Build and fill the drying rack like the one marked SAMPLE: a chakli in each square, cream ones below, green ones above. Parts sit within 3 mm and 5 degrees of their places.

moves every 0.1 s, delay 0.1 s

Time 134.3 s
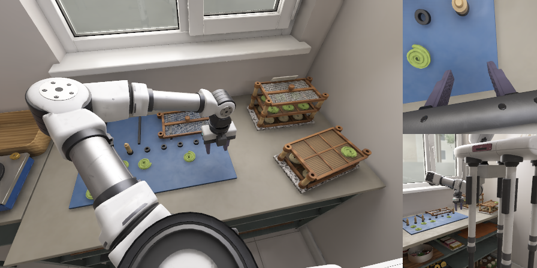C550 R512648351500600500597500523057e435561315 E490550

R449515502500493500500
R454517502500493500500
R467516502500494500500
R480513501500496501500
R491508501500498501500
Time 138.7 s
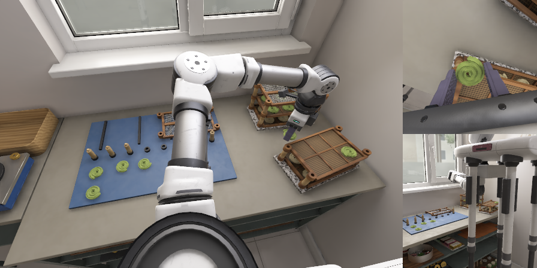C550 R585634359500600500562500579046e494560339 E490550

R556500505500492500500
R556501505500491500500
R556501504501491499500
R554501504501492499500
R549503504501493500500
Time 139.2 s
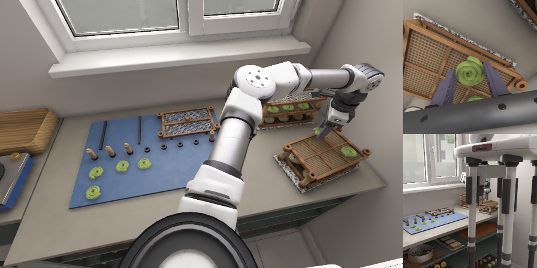C550 R615634360500600499548501588046e525566335 E490550

R537505504501494500500
R524506503501495500500
R511503503
R504501501
hold
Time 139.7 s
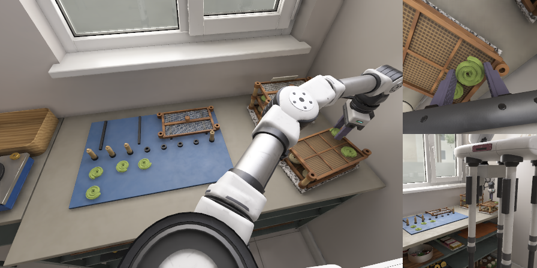C550 R630636361499600500540501591046e547572325 E490550

hold
R499508500
R499516500
R500518500
R500514500
R500508499
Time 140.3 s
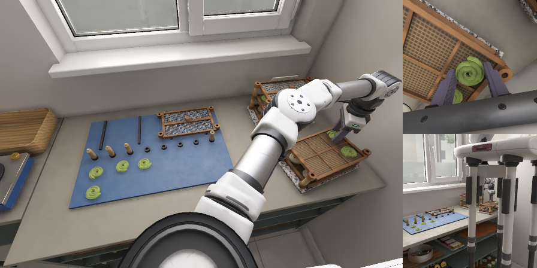C550 R630641361500600500541500591046e547575325 E490550

hold
hold
R500499500500500499505
hold
R500500501500500500500
